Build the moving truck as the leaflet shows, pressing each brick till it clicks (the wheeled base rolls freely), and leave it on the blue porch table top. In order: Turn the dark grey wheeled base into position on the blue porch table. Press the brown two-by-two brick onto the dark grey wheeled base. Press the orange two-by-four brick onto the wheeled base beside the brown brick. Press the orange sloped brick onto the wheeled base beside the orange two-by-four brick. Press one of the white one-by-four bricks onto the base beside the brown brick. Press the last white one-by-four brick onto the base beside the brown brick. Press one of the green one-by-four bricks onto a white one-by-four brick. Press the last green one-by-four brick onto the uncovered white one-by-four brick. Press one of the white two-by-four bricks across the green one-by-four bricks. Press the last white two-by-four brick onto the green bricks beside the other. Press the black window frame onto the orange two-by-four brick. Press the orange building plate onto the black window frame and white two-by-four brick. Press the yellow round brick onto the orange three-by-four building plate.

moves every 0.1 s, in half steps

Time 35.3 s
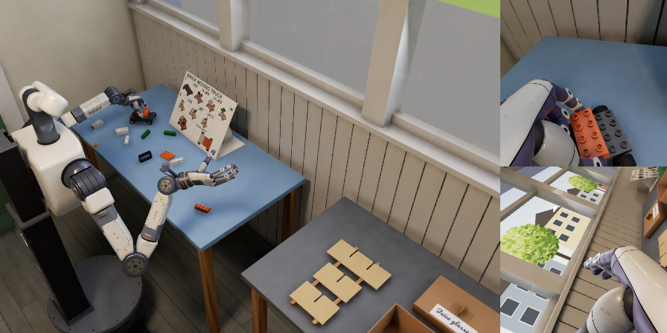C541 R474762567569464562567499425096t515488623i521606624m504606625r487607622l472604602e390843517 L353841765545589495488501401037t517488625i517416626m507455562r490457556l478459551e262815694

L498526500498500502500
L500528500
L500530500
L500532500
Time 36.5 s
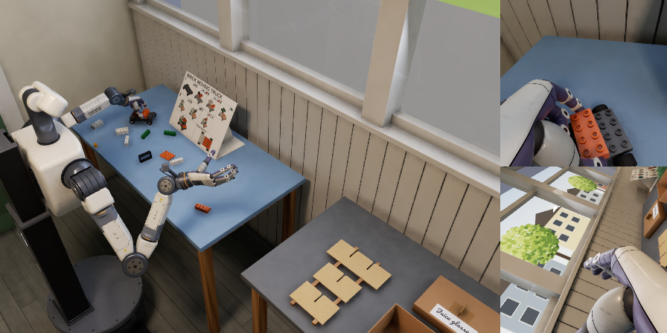C541 R474762568569464562567499425096t515488623i521606624m504606625r487607622l472604602e390844517 L353842765545589495487501401038t517489624i517417626m507455562r490457556l478459551e262816694

L500502498498498502500t501503500i501497500
L500490498t500504500i500495500
L500476500t499510500i499491500m500501505r500501502l500501501
L500462500t498507500i498492500m500501506r500502506l501502505
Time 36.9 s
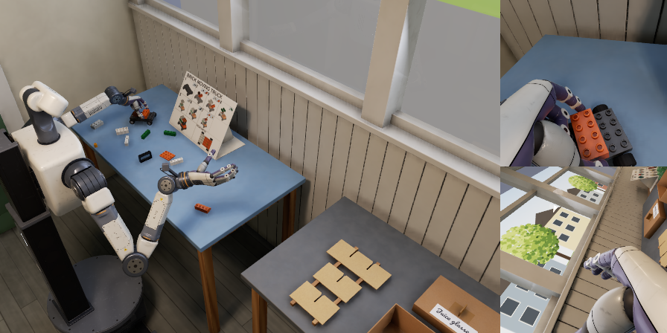C541 R474762568569464562567499425096t515488623i521606624m504606625r487607622l472604602e390844517 L352841765544590494488500401047t518494624i517410626m507456563r490458557l478459551e262815695

L500456500t498504500i498498500m500499507r500502506l500501504
L500462500t498499500i499503500m500500506r500500503l500501503
L500474500m500500505r500500502l500500502
L500488500m500501504r500500502
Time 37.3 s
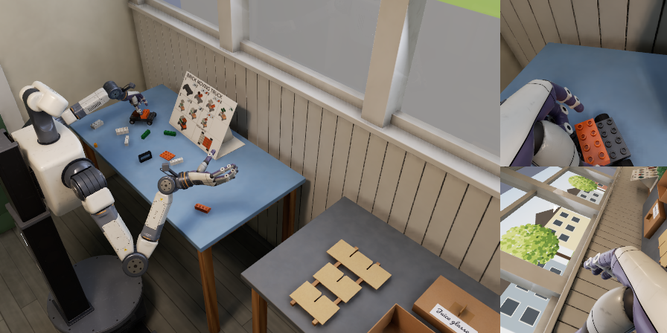C541 R474762568569464562567499425096t515488623i521606624m504606625r487607622l472604602e390843517 L352833765544590495488500401050t515498624i516409626m507456572r490459562l478461556e262813696

Ll501500502
Lr500500502
Lr500500502l500500502
Ll500500502
B500499500
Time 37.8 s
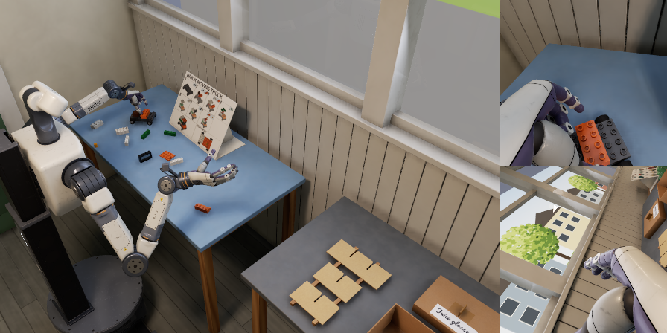C541 R474762568569464562567499425096t515488623i521606624m504606625r487607622l472604602e390843517 L352833765544590494488500401050t515497624i516409626m507457574r490459565l478461559e262813696

B500495500
B500490500
B500484500
B500478500
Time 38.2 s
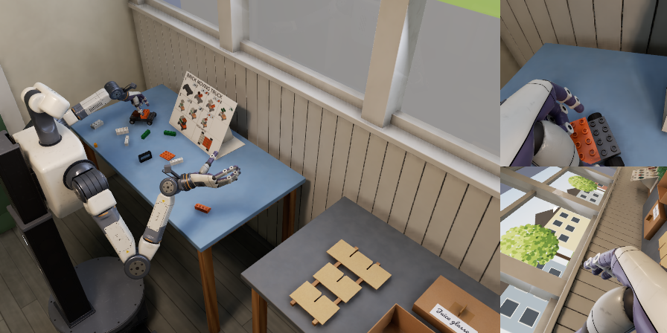C541 R477762564569464562567499425096t515488623i521606624m504606625r487607622l472604602e392844514 L355833762544590494488500401050t515497624i516409626m507457574r490459566l478461560e265813694

B500473500
B500468500
B500463500
B500458500
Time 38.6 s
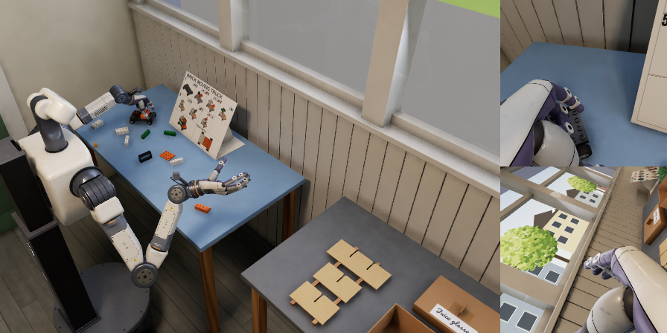C541 R487762554569464562567499425096t515488623i521606624m504606625r487607622l472604602e401844505 L365833752544590494488500401050t515497624i516409626m507457574r490459566l478461560e274813684

B500453499
B500449499
B500445500
B499441500
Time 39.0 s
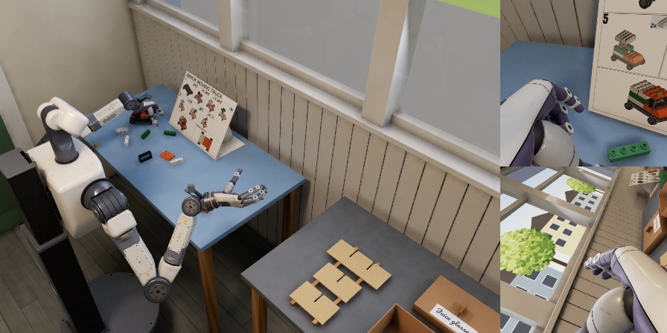C541 R502762538569464562567499425096t515488623i521606624m504606625r487607622l472604602e415843490 L380833736544590494488500401050t515497624i516409626m507457574r490459566l478461560e288813669

B499437500
B500435499
B501431500
B500429500
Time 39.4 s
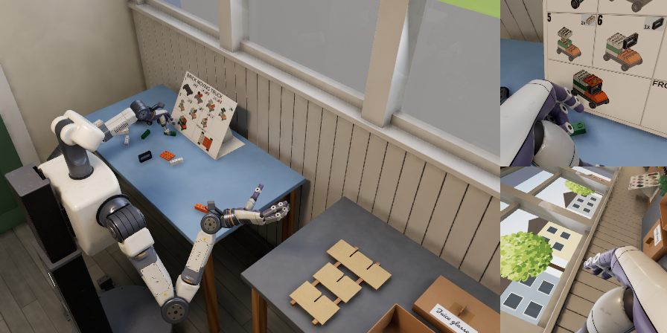C541 R520762518569464562566499425096t515488623i521606624m504606625r487607622l472604602e433843470 L399833715544590494488500401050t515497624i516409626m507457574r490459566l478461560e306813649

B500426500
B500425499
B500424499
B500422500
